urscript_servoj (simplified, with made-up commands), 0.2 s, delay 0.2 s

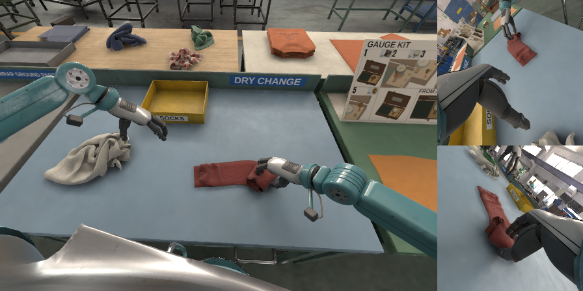R joints 45 44 -70 112 50 -34 2, 421 -60 874, 13 22 -97, 47 84 26, 38, tips 15 20 125, 21 74 126, 4 73 126. L joints 31 69 -27 106 94 -72 -46, 414 340 961, -3 8 -100, -38 92 8, 96, tips 15 12 123, 21 -106 124, 4 -106 125. Torso joints 347. Base. Head 15 53. Camera 126 20 1395, 58 16 -80, 26 -97 0
right: servoj([0.7822, 0.7766, -1.2183, 1.9492, 0.8662, -0.6002, 0.0381])
right: rq_move(154)
right: set_thumb([0.015, 0.020, 0.125])
right: set_index([0.021, 0.074, 0.126])
right: set_middle([0.004, 0.073, 0.126])
left: servoj([0.5412, 1.1987, -0.4705, 1.8436, 1.6451, -1.2579, -0.8016])
left: rq_move(0)
left: set_thumb([0.015, 0.012, 0.123])
left: set_index([0.021, -0.106, 0.124])
left: set_middle([0.004, -0.106, 0.125])
set_torso([0.347])
set_base([0.000, 0.000, 0.0000])
set_head([0.2651, 0.9224])

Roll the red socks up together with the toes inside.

right: servoj([0.7852, 0.7566, -1.2186, 1.9341, 0.8599, -0.6058, 0.0406])
right: rq_move(198)
right: set_thumb([0.015, 0.028, 0.125])
right: set_index([0.021, 0.064, 0.126])
right: set_middle([0.004, 0.063, 0.126])
set_head([0.2625, 0.9230])
